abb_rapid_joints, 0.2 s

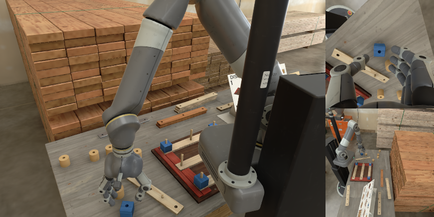R joints -58 32 27 127 -43 30 35, 118 421 88, 1 3 -100, 32 95 3, 56, tips 0 -41 176, 30 38 178, 0 39 178, -30 39 178. Torso joints 855. Base. Camera -435 428 701, 85 -20 -48, -23 -97 0
MoveAbsJ [-57.8,32.3,27.5,127.2,-43.1,30.3,34.5], vmax, fine, tool0;
g_MoveTo 56.2;
Set_thumb [0.0,-40.9,176.2];
Set_index [30.3,38.1,178.4];
Set_middle [0.0,38.6,178.1];
Set_ring [-30.3,38.7,178.0];
Set_torso [854.9];
Set_base [0.0,0.0,0.0];

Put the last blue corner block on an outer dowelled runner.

MoveAbsJ [-58.0,32.4,27.4,127.2,-43.1,29.8,34.9], vmax, fine, tool0;
g_MoveTo 56.6;
Set_thumb [0.0,-40.9,176.1];
Set_middle [0.0,39.3,178.1];
Set_ring [-30.3,38.4,178.0];
Set_base [0.1,0.0,0.0];
